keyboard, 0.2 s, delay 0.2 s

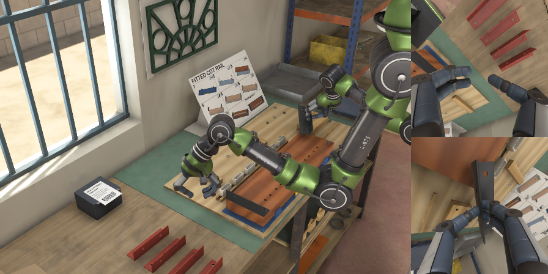R 416 889 1539, -45 82 35, -89 -45 -9, 0, tips 0 -7 144, 12 7 146, -12 7 146. L -37 839 988, 0 100 0, -99 0 -17, 26, tips 0 22 129, 12 -21 130, -12 -21 130. Base. Camera 1033, -1 54 84, 100 2 0

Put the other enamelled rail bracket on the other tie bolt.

R> d5 s6 k3 q13 l7
